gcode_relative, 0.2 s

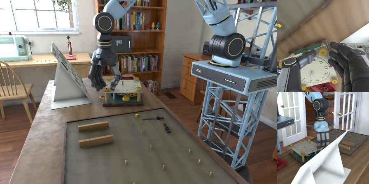R 691 -108 105, 0 0 -100, 72 -69 0, 37, tips 0 -31 176, 30 28 178, 0 29 178, -30 28 178. Base. Camera 912 663 396, -42 -83 -38, -89 45 2

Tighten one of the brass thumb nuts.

G91 G1 X0.7 Y-0.3 Z-0.1 A-0.2 B-0.1 C20.9 S36.9
